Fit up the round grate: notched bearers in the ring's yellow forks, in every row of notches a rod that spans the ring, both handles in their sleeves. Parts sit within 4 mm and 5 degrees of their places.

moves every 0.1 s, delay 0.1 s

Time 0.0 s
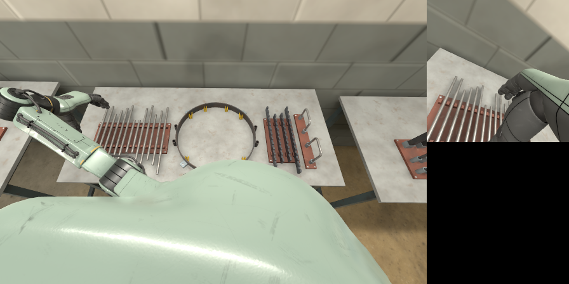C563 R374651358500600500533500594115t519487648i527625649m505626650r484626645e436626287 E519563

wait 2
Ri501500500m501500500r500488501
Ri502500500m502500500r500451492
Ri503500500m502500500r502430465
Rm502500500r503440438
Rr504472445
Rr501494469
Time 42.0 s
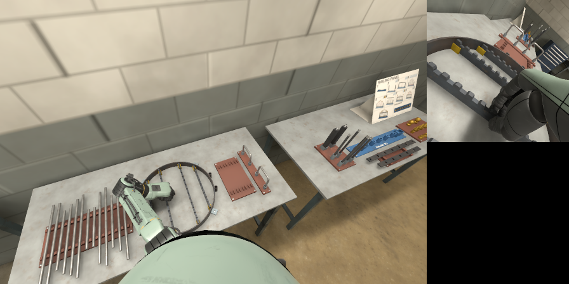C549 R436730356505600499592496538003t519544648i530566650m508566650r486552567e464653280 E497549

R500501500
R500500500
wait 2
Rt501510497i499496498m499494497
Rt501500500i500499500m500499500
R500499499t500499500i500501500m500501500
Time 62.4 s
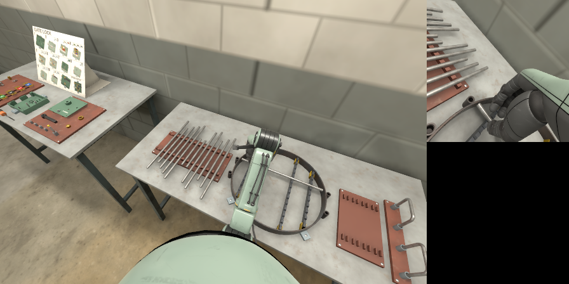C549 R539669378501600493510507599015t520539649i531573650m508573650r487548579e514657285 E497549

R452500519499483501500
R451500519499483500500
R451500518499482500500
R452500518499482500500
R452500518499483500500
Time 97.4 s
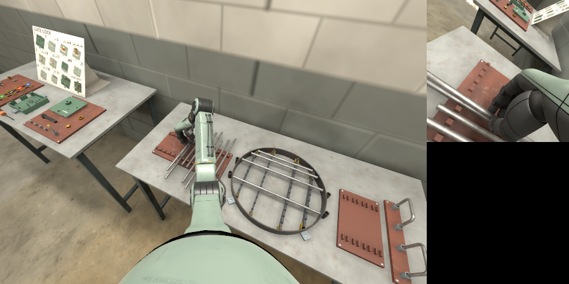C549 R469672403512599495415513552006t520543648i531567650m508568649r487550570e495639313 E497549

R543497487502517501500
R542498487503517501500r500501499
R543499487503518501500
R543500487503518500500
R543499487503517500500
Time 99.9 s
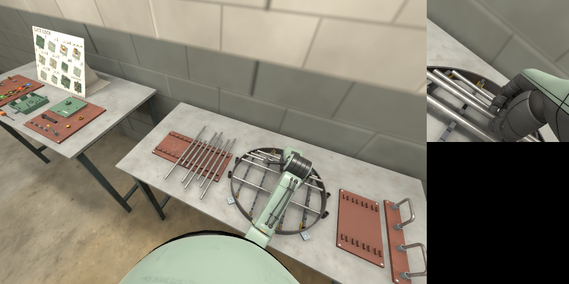C549 R579677370506599512544486589005t520543648i531567650m508568649r487551568e520660272 E497549

hold
hold
R499499500500502499500
R499498500500503499500
R499501500
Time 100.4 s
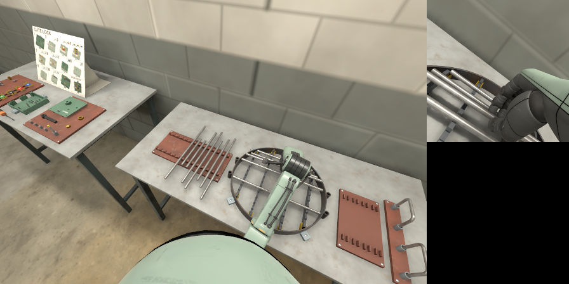C549 R580677371507599512546486588005t520543648i531567650m508568649r487551568e519660272 E497549

R500505500
R500508500
R500507500
R499505500
R499503499
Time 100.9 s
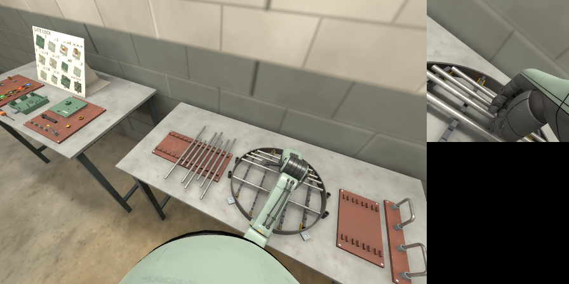C549 R580680371507599512547486587005t520543648i531567650m508568649r487551568e519661271 E497549

hold
R500499500
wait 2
Rt504518494i498490496m499491496
R500498500t501506498i499497499m500497499
Rt500499500i500501500m500501500
R500497500
R499490499t500499500i500501500m500501500
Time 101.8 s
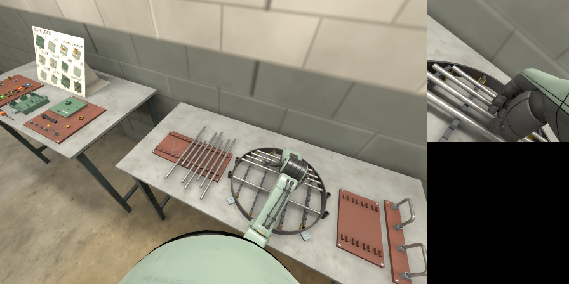C549 R580680371507599512547486587007t520542648i531568650m508569650r487551568e518661271 E497549

R497483500i500502500m500502500
R485479504499498500500t500497500i500505500m500504500r500498504
R471477509499495500500t500498500r500497507
R461481512498489500500r500497508
R456489513496484499500m500501500r500499507
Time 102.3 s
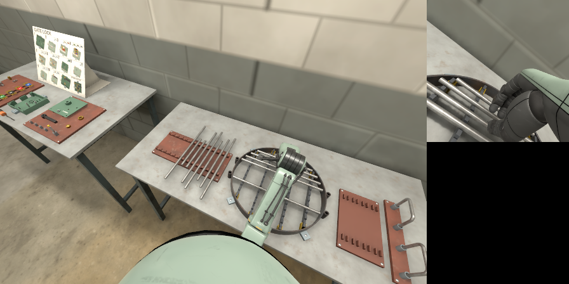C549 R573671373507599512543486589013t519539648i531572650m508572650r487549571e518660274 E497549

R456495513496483499500r500500505
R457498512496482500500
R457499512496481500500r500500502
R457499513497481500500
R457500513497482500500
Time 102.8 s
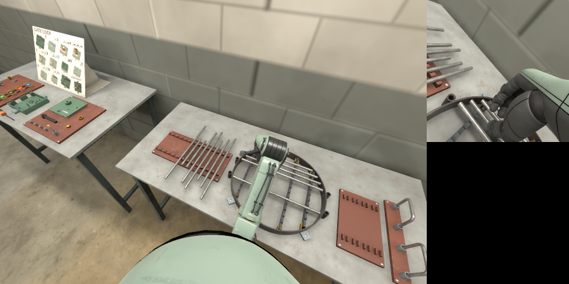C549 R549668379506600507512492599015t520539648i531573650m508573650r487548579e515659279 E497549

R457500513496482500500
R457500513496481499500
R457500513497481499500
R457501512496482500500
R457499513496482500500
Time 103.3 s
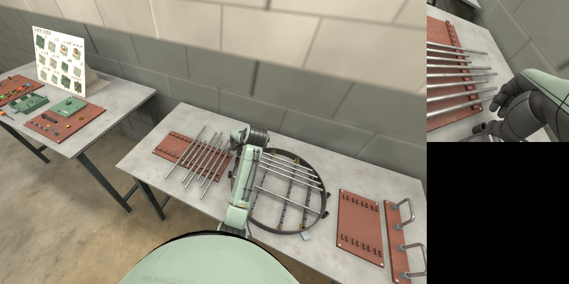C549 R524668386507600502476500597015t520539648i531573650m508573650r487548580e511656287 E497549

R457500513497482500500
R457500513497482500500
R457500512496482500500
R457499512497482500500
R457500513497482499500
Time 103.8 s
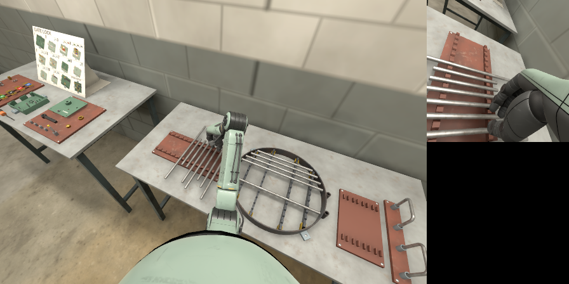C549 R500668393509600497444507582015t520539648i531573650m508573650r487548580e506650298 E497549

R457501513497482499500
R457502513497482500500
R457504512497482500500
R457509512497484500500
R460514512498487500500
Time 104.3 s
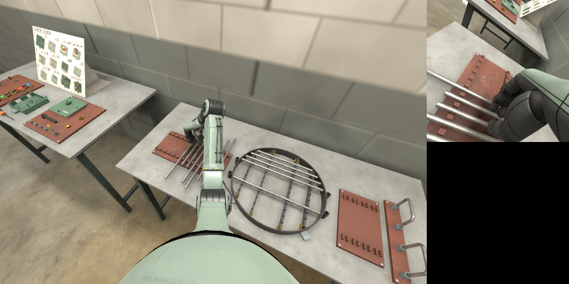C549 R476669400512599494419513557015t520539648i531573650m508573650r487548580e497641311 E497549

R474518508499492500500
R489520503500497500500
R498513500
hold
hold
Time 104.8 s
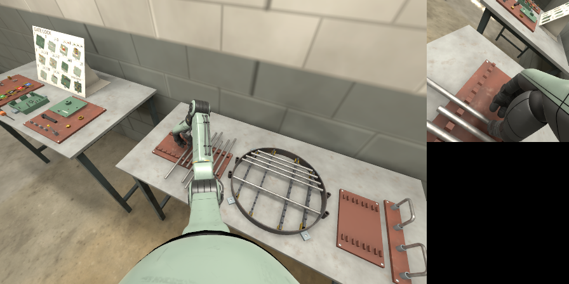C549 R463677403514599493412516545015t520539648i531573650m508573650r487548580e492637315 E497549

hold
R501507499
R502514499500499500500
R502514499
R501510500t500501500i500497500m500499500
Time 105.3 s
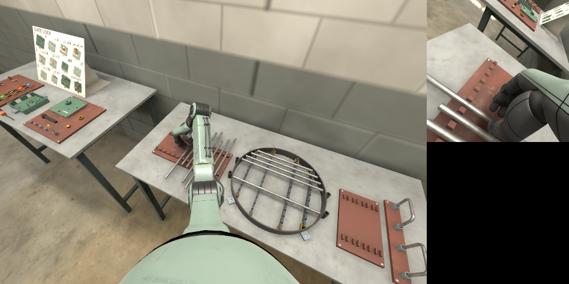C549 R464681403514599493412515545015t520539648i531573650m508573650r487548580e492638314 E497549

R500506500t500504500i500494500m500495500
R500504499t500498500
Ri500494499m500495500
R500502500t500503500i499497499m500499500
Rt501513497i498494498m499496498r500501497
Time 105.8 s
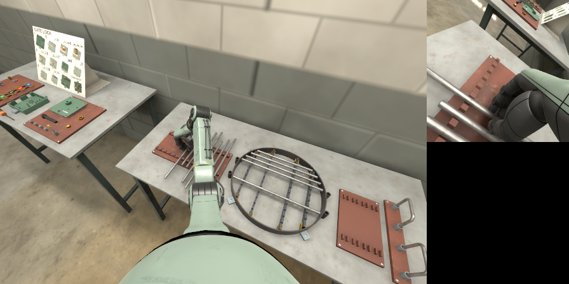C549 R464683403514599494412515544009t519540648i531568650m508569650r487548580e492638314 E497549

Rt502523492i498490496m499492495r500500496
Rt503525490i498488495m499490494
R500500500t503524491i498487495m500489495r500500497
R500496500r500500497
R501490499r500500497
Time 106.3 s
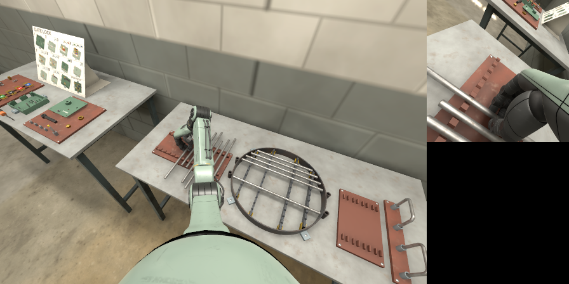C549 R464684403514599493412515544006t519543648i531568650m508568649r487548576e492638314 E497549

R506479497500501500500r500501497
R514472493500502501500r500501497
R527474485501507501500
R539482479501513500500r500501497
R541489477500516500500
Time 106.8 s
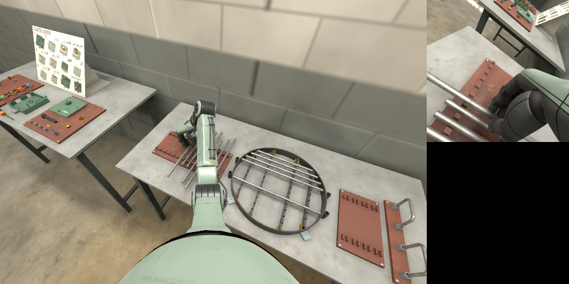C549 R471674399513599494414514549006t519543648i531567650m509569650r487549571e496641311 E497549

R539494478500518500500
R539497479501519500500r500501498
R539499479501519500500
R539499479500519500500
R539499478500519500500
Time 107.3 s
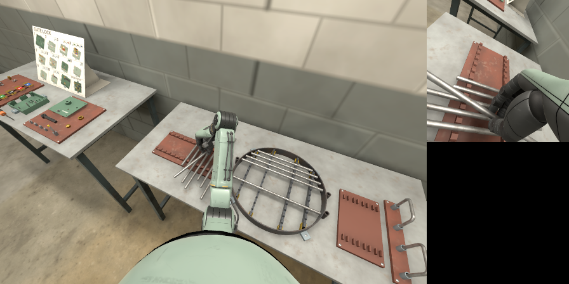C549 R493671387509599492436512576006t519543648i531567650m509569650r487551567e504651297 E497549

R539500478501518500500
R539500479501518500500
R539499479500519500500
R538499479500519500500
R539499479501519500500
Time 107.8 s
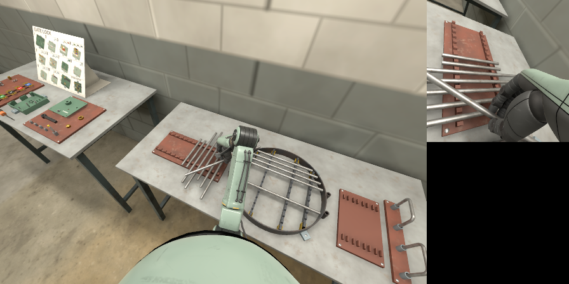C549 R514671375505600492467509594006t519543648i531567650m509569650r487551567e509658284 E497549

R539499478501518500500
R538500478501518499500t504524491m498488494r500501500
R538499479501519499500
R538499479500519500500
R538499479500518500500
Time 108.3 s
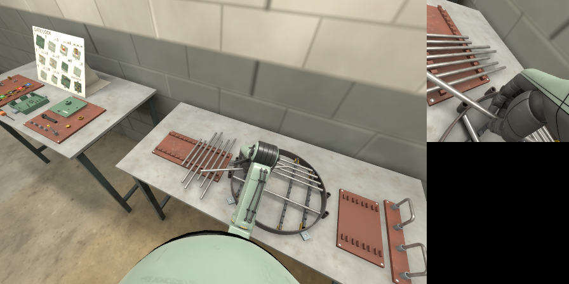C549 R536671363501600493503507600006t519543648i531567650m508568650r487552567e511661273 E497549

R538501479501518500500
R539501479501518500500
R539504478500517500500
R539507478500515499500
R530510483500509499500
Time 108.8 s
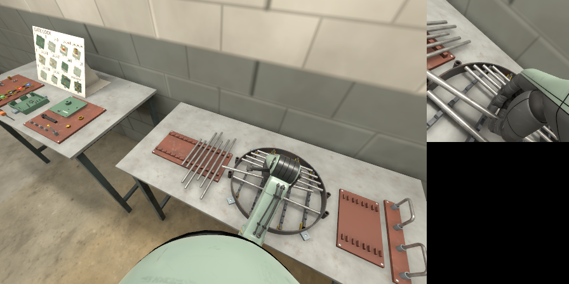C549 R558672351497600495537506593006t519543648i531567650m508568649r487552567e513663266 E497549

R518511490500504499500
R508508496
R502502499
hold
hold
